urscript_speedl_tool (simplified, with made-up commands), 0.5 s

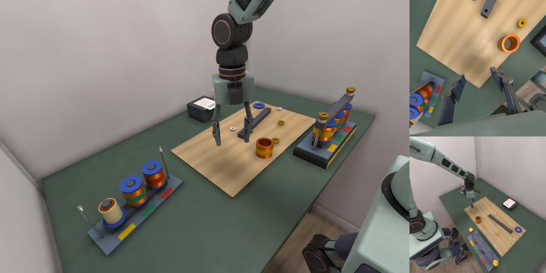R 51 338 472, -1 100 0, 100 1 9, 72. Base. Camera 1276, -5 57 82, 100 9 0

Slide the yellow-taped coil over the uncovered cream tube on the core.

speedl(in_tool([0.089, 0.206, 0.042, 0.00, 0.00, 0.00]), a=5)
rq_move(122)
set_base([0.000, 0.000, 0.000])
